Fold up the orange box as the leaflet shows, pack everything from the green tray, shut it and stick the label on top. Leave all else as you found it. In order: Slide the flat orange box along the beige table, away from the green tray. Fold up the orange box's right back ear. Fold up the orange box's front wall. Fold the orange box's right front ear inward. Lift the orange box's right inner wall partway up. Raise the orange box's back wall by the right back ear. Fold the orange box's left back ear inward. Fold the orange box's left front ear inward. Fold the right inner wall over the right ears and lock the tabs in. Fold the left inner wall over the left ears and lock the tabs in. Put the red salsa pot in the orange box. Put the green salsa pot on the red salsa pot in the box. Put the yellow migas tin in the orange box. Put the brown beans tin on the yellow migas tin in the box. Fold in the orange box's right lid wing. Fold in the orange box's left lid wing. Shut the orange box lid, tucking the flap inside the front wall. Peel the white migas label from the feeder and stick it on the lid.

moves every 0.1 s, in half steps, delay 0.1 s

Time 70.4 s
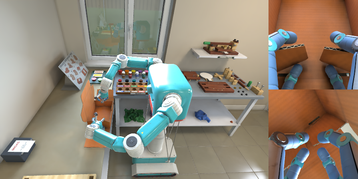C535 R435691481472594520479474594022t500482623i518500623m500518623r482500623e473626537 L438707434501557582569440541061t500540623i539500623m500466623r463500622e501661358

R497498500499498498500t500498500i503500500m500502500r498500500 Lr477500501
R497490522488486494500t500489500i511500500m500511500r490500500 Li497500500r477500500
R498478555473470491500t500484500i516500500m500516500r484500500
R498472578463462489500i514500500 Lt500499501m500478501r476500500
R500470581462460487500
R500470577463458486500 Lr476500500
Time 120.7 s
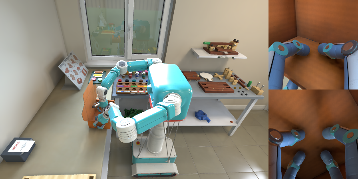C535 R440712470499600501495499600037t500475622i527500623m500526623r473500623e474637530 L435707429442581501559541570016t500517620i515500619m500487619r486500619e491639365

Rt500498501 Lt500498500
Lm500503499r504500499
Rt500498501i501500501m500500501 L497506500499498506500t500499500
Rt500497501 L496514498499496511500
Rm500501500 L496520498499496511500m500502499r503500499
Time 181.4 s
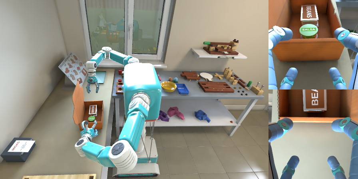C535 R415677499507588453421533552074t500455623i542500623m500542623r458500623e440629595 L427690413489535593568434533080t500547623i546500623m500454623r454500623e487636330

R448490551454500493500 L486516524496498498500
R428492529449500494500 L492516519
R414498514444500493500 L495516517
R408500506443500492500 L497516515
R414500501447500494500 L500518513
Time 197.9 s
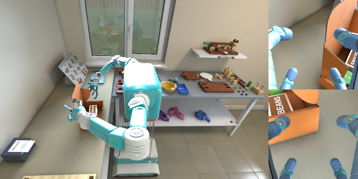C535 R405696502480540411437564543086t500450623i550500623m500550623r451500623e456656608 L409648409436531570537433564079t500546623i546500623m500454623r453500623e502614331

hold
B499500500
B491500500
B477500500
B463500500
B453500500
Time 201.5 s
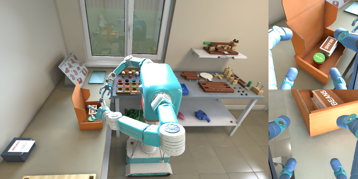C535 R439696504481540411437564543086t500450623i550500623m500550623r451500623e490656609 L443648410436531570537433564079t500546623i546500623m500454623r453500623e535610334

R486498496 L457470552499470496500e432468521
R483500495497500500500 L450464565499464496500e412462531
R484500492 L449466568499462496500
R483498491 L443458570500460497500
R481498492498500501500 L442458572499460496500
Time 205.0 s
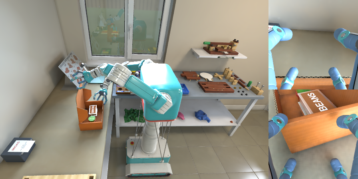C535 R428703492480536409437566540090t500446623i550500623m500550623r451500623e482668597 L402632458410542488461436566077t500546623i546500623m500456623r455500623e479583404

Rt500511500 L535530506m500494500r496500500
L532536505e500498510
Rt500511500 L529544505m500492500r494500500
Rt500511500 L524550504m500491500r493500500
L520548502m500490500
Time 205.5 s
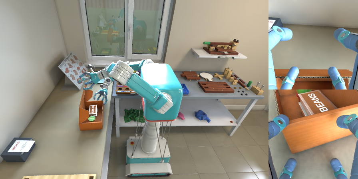C535 R428703492480536409437567540088t500448623i550500623m500550623r451500623e482668597 L413637460410543488461436566076t500546623i546500623m500457623r457500623e481582405

Rt500512500 L522538503r492500500
L525534503m500491500
Rt500513500 L524534504
L524530504501500494500m500495500
L525526503502500486500r499500500
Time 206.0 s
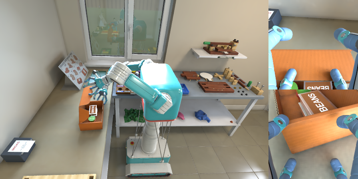C535 R428703492480536409437567540088t500448623i550500623m500550623r451500623e482668597 L419647461411543488460436566083t500546623i546500623m500450623r450500623e479584408

Rt500514499 L513526500505500468500m500497500
L495526497507500451500m500498500r500500501
Rt500514499 L488530497510500441500r501500500
L490536497510500439500m500499500r502500500
Rt500514499 L496542498508502443500r502500500
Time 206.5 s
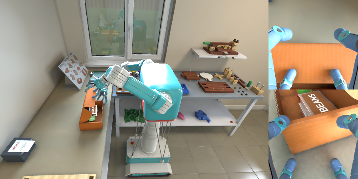C535 R428703492480536409437567540087t500449623i550500623m500550623r451500623e482668597 L421654461430570490441450563082t500546623i546500623m500451623r450500623e477586403

L506546501507502451500m500499501r502500501
L514550502504500469500m500500501r502500501
L520554502501500489500
L524556504499500506500r502500500e495508509
Rt500514499 L522556503496500518500m500502500r502500500
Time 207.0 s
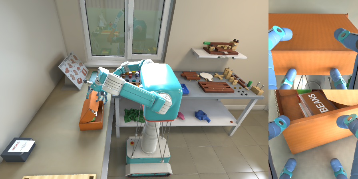C535 R428703492480536409437567540087t500450623i550500623m500550623r451500623e482668597 L426668462458591495427470562082t500546623i546500623m500451624r452500623e472595401

L522556503495500527500
L521558501495500532500
Rt500515500 L518556501494498535500m500502499r502500500
L515554503495500532500
L510536503499500521500r503500500
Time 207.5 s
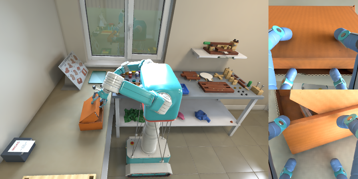C535 R428703492480536409437567540086t500450623i550500623m500550623r451500623e482668597 L431681462438578491436456563081t500547623i547500623m500452623r453500623e470597408

L501514502499500508500
Rt500515499 Lr502500501
hold
L497500500500498497500i499500501
R500508503 L500506500502498480500
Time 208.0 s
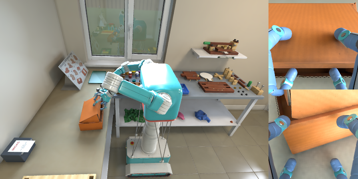C535 R428703492480536409437567540086t500450623i550500623m500550623r451500623e482668597 L432685463432572491440451564080t500547623i547500623m500453623r453500624e469600411

R501500504 L506514501506500462500
R500486510 L513514500506500457500t500500501i498500501e499504473
R496474518 L517512502506500462500i497500500
R495466527t500506499 L518512504503500472500
R498464532t500492500 L515516503504500482500i499500499m500501500r501500499
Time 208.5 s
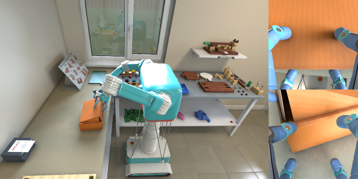C535 R427699495480537409437566541073t500464623i550500623m500550623r451500623e482664600 L436689463457590494428469562081t500548624i549500624m500453623r454500624e468601406

R499468537t500488501 L511520501503500490500t500495499i494500499m500507500r506500499
R497474538t500488501 L508522501t500491499i488500499m500513499r511500498
R498480530 L506528501t500490498i485500499m500513499r512500498
R499484518 L506532501t500495499i489500499m500505499r505500499
R500490510 L503522500t500503500i501500500m500494501r493500501
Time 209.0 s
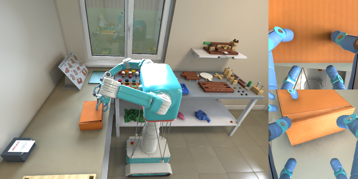C535 R426693503480537409437566541085t500451623i550500623m500550623r451500623e486661604 L438695463462593495426473562063t500540623i542500623m500463622r464500622e467605406

Lt500509501i509500501m500488501r488500501
L500506500i509500501
Li509500501
Lt500501500i509500501
Li508500501
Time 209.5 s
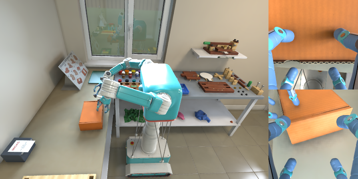C535 R426692504480537409437566541086t500450623i550500623m500550623r451500623e487660605 L438697464462592495426473562079t500547623i546500622m500454623r454500623e466607407

R500494500t500504500i496500500m500497500r503500500 L499498496t500497500i499500501m500504500r504500500
R499466498t500512500i488500500m500488500r512500500 L497468492t500488500i488500501m500512500r512500500
R498432497503498500500i487500500e487448506 L493432491501500502500t500488500i488500500m500512500r512500500
R498426494507496499500t500511500i488500500m500488500r512500500 L484420480499502506500t500488500i488500500m500512500r512500500
R494438492510494500500t500512500i488500500m500488500r512500500 L471434464499502508500t500488500i488500500m500512500r512500500
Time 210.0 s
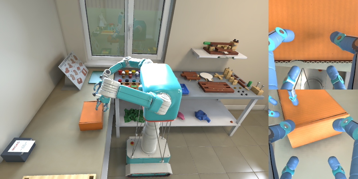C535 R426683504481539410436565541066t500461624i540500623m500540623r460500623e484651605 L437689462461592495426472562059t500536623i540500623m500463623r464500623e469600402

R486452488513492500500t500513500i488500500m500488500r512500500 L457450449499502511500t500492500i488500500m500511500r510500500e520472454
R482462484516492500500t500513500i488500500m500488500r512500500 L448462437499502511500t500495500i489500500m500505500r505500500e519480450
R482472484517490499500t500506500i490500500m500495500r506500500 L445470431499502511500t500497500i494500500m500504500r503500500
R482476484519490498500t500504500i495500500m500494500r506500500 L443476428498502514500t500495498i494500498m500506498r506500498
R481480482519490498500t500503499i499500499m500498499r502500499 L440482425498504514500t500484494i480500491m500522491r522500491
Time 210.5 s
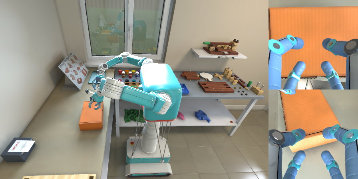C535 R421673500488551415433559545036t500477624i524500623m500526623r474500623e476641599 L423678446452588495431466564038t500526623i526500623m500474623r474500623e474596388

R481482482518488501500t500506498i495500498m500492498r508500498 L440486425498504514500t500500501i499500500m500500501r500500501
R484486482518488501500t500501500i498500500m500497500r502500500 L440490425500502516500t500504502i504500502m500495502r495500502
R482488484519490498500 L442494426500502516500
R481492482519490498500 L440496425498502514500e511514463
R481496482520488499500 L439496423498504514500e510516467
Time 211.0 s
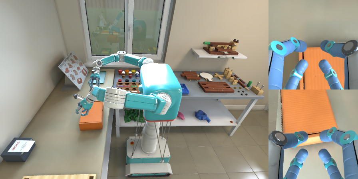C535 R416670496497566425429552548029t500479623i522500623m500521623r479500623e467635587 L406675426440580496438457566034t500524623i523500623m500477623r477500623e477600375

R481498482518488501500t500499500 L439494426498504514500e508518468
R482500481518490501500 L440494425500502516500e508520471
R484504482517490499500 L440496425500502516500
R485506484517490499500 L442496426498504514500
R487502487513492500500 L440494425498504514500
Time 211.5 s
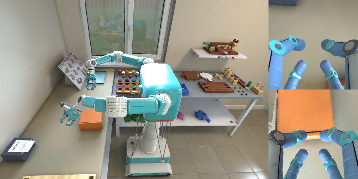C535 R411672491505578437424544548030t500478623i522500623m500522623r478500623e460632574 L388675405430572497446450568035t500524623i524500623m500476623r476500623e479606368

R491502492510494500500 L440494425498502514500
R496500495 L440494425498502514500
R499498498503500500500 L440496428500504516500
L448496434500502513500
L457496445500502510500
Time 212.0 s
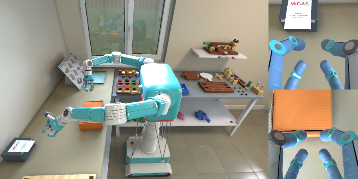C535 R409673490508582443422541548030t500478623i522500623m500522623r478500623e459631569 L373674387422563499454445570035t500524623i524500623m500476623r476500623e478612365

L464496455499502508500e481506525
L476496470498500507500e484498525
L490490490e494494515
hold
hold
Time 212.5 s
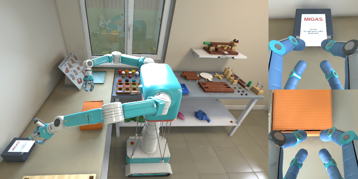C535 R409673490507582443423541548030t500478623i522500623m500522623r478500623e459631569 L364674377418558499459443571035t500524623i524500623m500476623r476500623e475614370

hold
B508500500
R502498499 B523500500
B533500500
B534500501
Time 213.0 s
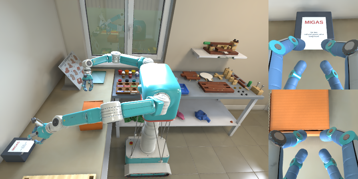C535 R402672489507582443422540548030t500478623i522500623m500522623r478500623e450631569 L358673377418557499459442571035t500524623i524500623m500476623r476500623e466614369

B526500501
L510490500501500502500 B512500500
hold
hold
hold
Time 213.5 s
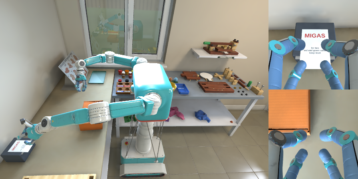C535 R394672489507582443422540548030t500478623i522500623m500522623r478500623e443631568 L350673376418557499459442570035t500524623i524500623m500476623r476500623e460614369

hold
hold
L506498501
L517524502
L531550504
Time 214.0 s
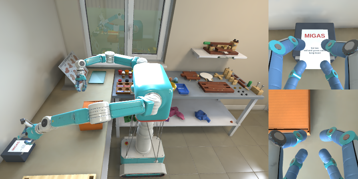C535 R393673489508582443422541548030t500478623i522500623m500522623r478500623e443631568 L349674376418557499459442570035t500524623i524500623m500476623r476500623e460614368

L535558506500502500500
L529556505
L515554503
L503548500
L490536500
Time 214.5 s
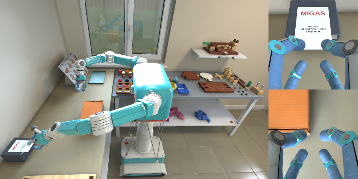C535 R393673489508582443422541548030t500478623i522500623m500522623r478500623e443631568 L356689377418558500459442571035t500524623i524500623m500476623r476500623e462624361

L478522502
L470510501
L469504499
L479496499
L493494501
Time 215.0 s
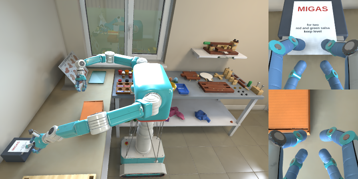C535 R393673489507582443422541548030t500478623i522500623m500522623r478500623e443631568 L350696377418558500459442571035t500524623i524500623m500476623r476500623e457629369

hold
hold
hold
hold
hold
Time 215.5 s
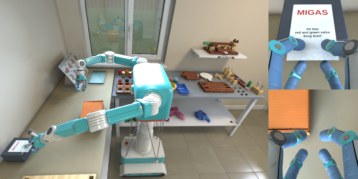C535 R393673489507582443422541548030t500478623i522500623m500522623r478500623e443631568 L348696377418557500459442571035t500524623i524500623m500476623r476500623e456629370

L502496499
hold
hold
L503496500
hold
